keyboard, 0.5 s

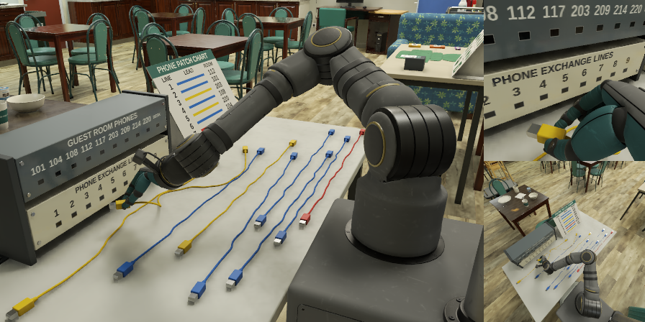R -236 420 777, -66 74 -15, -23 0 97, 4, tips 13 28 104, 14 52 105, 5 38 53. Base. Camera 1312, 0 39 92, 100 0 0

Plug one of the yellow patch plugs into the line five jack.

> d16 r1 w34 e20 x4
